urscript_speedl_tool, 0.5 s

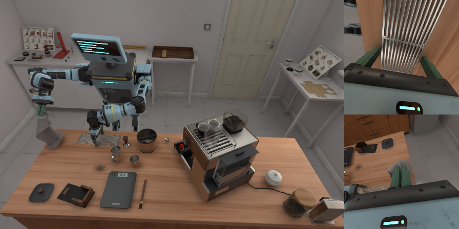R -809 824 903, -4 62 -78, -100 -1 4, 5. L -495 1063 921, 0 100 0, -8 0 -100, 110. Base. Camera 1075, 2 66 75, 100 -3 0

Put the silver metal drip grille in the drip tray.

speedl(in_tool([0.000, 0.000, 0.000, 0.00, 0.00, 0.00]), a=5) # right
rq_move(255) # right
speedl(in_tool([0.001, 0.001, -0.001, 0.01, 0.00, 0.00]), a=5) # left
rq_move(39) # left
set_base([0.000, 0.000, 0.000])
